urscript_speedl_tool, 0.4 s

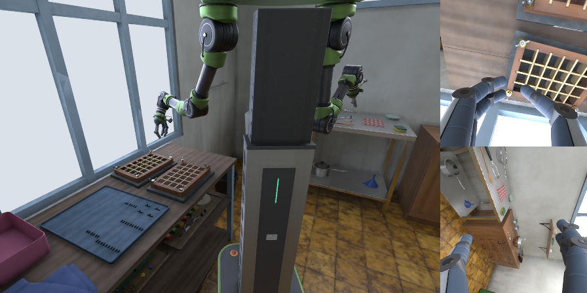R 822 249 1342, 71 28 65, 21 -96 19, 126, tips 0 -75 146, 12 74 147, -12 74 147. L -383 513 1356, -6 99 8, -39 6 -92, 21, tips 0 19 145, 12 -19 147, -12 -18 146. Base. Camera 721, 0 40 92, 100 1 0

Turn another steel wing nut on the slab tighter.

speedl(in_tool([-0.001, 0.000, 0.000, 0.00, 0.00, 0.00]), a=5) # right
rq_move(0) # right
set_thumb([0.000, 0.000, 0.000]) # right
set_index([0.000, 0.000, 0.000]) # right
set_middle([0.000, 0.000, 0.000]) # right
speedl(in_tool([0.120, 0.046, 0.145, 0.07, -0.08, -1.34]), a=5) # left
rq_move(212) # left
set_thumb([0.000, 0.000, 0.000]) # left
set_index([0.000, 0.000, 0.000]) # left
set_middle([0.000, 0.000, 0.000]) # left
set_base([0.000, 0.000, 0.000])
